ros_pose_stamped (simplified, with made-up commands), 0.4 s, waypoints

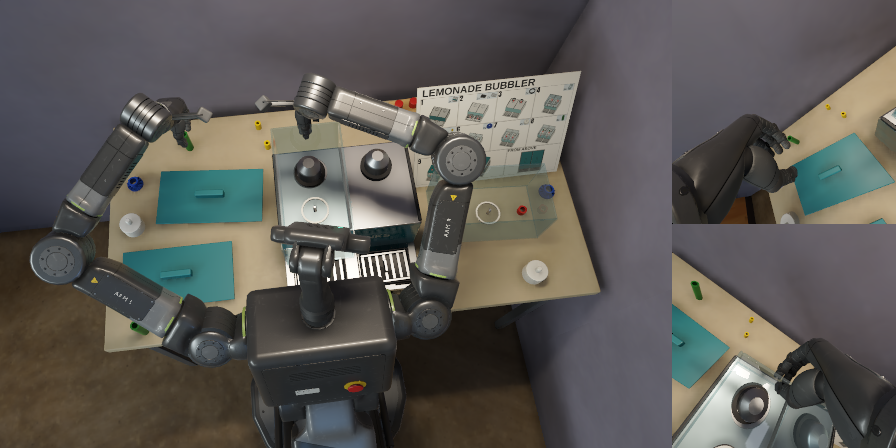R 537 -17 284, -24 4 -97, 97 0 -25, 0, tips 15 40 123, 23 54 125, 6 54 124, -10 43 56, -22 42 51. L 547 258 312, -9 0 -100, -100 4 9, 28, tips 15 -25 125, 21 -68 125, 4 -68 125, -12 -68 122, -28 -71 109. Base. Camera -112 -1 1343, 36 -5 -93, -13 -99 1
right_pose: {position: {x: 0.5369, y: -0.0174, z: 0.2837}, orientation: {x: -0.704, y: -0.699, z: 0.073, w: 0.102}}
right_gripper: {position: 0.0000}
right_thumb: {thumb_x: 0.0147, thumb_y: 0.0400, thumb_z: 0.1232}
right_index: {index_x: 0.0231, index_y: 0.0535, index_z: 0.1249}
right_middle: {middle_x: 0.0060, middle_y: 0.0544, middle_z: 0.1239}
right_ring: {ring_x: -0.0100, ring_y: 0.0427, ring_z: 0.0556}
right_little: {little_x: -0.0220, little_y: 0.0417, little_z: 0.0511}
left_pose: {position: {x: 0.5470, y: 0.2580, z: 0.3118}, orientation: {x: 0.693, y: -0.719, z: -0.033, w: 0.031}}
left_gripper: {position: 0.0279}
left_thumb: {thumb_x: 0.0150, thumb_y: -0.0253, thumb_z: 0.1247}
left_index: {index_x: 0.0212, index_y: -0.0685, index_z: 0.1254}
left_middle: {middle_x: 0.0040, middle_y: -0.0679, middle_z: 0.1250}
left_ring: {ring_x: -0.0124, ring_y: -0.0684, ring_z: 0.1219}
left_little: {little_x: -0.0277, little_y: -0.0709, little_z: 0.1094}
base: {forward: 0.0000, left: 0.0000, turn_left: 0.000}

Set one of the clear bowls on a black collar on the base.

right_pose: {position: {x: 0.5409, y: -0.0168, z: 0.2815}, orientation: {x: -0.705, y: -0.702, z: 0.055, w: 0.087}}
right_gripper: {position: 0.0005}
right_thumb: {thumb_x: 0.0203, thumb_y: 0.0824, thumb_z: 0.0960}
right_index: {index_x: 0.0176, index_y: 0.0276, index_z: 0.1101}
right_middle: {middle_x: 0.0041, middle_y: 0.0318, middle_z: 0.1090}
right_ring: {ring_x: -0.0101, ring_y: 0.0430, ring_z: 0.0552}
right_little: {little_x: -0.0213, little_y: 0.0408, little_z: 0.0519}
left_pose: {position: {x: 0.5468, y: 0.2579, z: 0.3119}, orientation: {x: 0.693, y: -0.719, z: -0.034, w: 0.031}}
left_gripper: {position: 0.0280}
left_thumb: {thumb_x: 0.0151, thumb_y: -0.0256, thumb_z: 0.1247}
left_index: {index_x: 0.0214, index_y: -0.0681, index_z: 0.1254}
left_middle: {middle_x: 0.0041, middle_y: -0.0678, middle_z: 0.1250}
left_ring: {ring_x: -0.0124, ring_y: -0.0685, ring_z: 0.1218}
left_little: {little_x: -0.0276, little_y: -0.0703, little_z: 0.1093}
base: {forward: -0.0001, left: 0.0000, turn_left: 0.000}
